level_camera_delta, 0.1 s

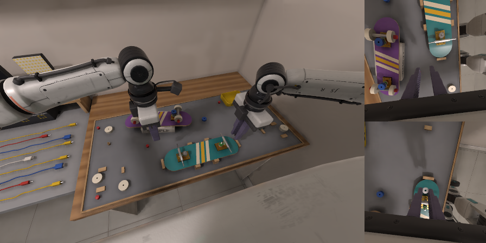R 219 451 289, 0 100 0, 28 0 -96, 16. L -98 403 261, 0 100 0, 28 0 -96, 26. Base. Camera 1349, 0 79 62, 100 0 0

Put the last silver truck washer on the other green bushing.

R461490484499500500492 L500500500 B500500500
